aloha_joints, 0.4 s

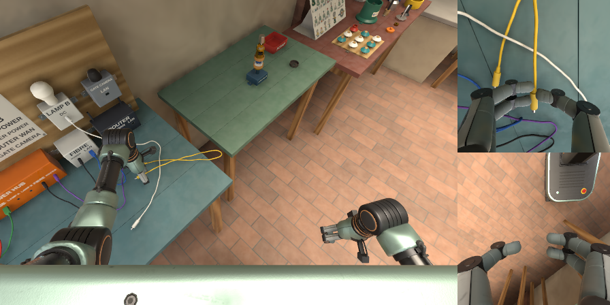R joints -31 32 119 27 -84 -75, 263 -342 78, 0 0 -100, 0 100 0, 36, tips 0 -27 130, 12 26 131, -12 26 131. L joints 16 11 69 10 -85 28, 498 323 35, 0 1 -100, -85 -52 0, 3, tips 0 11 128, 12 -8 130, -12 -10 130. Torso joints 910. Base. Head 0 58. Camera 121 0 816, 52 0 -85, 0 -100 0
[0.275, 0.185, 1.211, 0.173, -1.489, 0.487, 0.02, 0.000, 0.011, 0.128, 0.012, -0.008, 0.130, -0.012, -0.010, 0.130, -0.539, 0.562, 2.074, 0.475, -1.468, -1.309, 0.28, 0.000, -0.027, 0.130, 0.012, 0.026, 0.131, -0.012, 0.026, 0.131, 0.910, 0.000, 0.000, 0.000, 0.001, 1.020]

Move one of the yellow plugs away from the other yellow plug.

[0.075, 0.119, 1.567, 0.120, -1.637, 0.879, 0.00, 0.000, -0.006, 0.115, 0.012, 0.007, 0.120, -0.012, 0.006, 0.120, -0.537, 0.561, 2.072, 0.475, -1.469, -1.310, 0.29, 0.000, -0.028, 0.131, 0.012, 0.027, 0.131, -0.012, 0.026, 0.131, 0.910, 0.000, 0.000, 0.000, -0.001, 1.018]
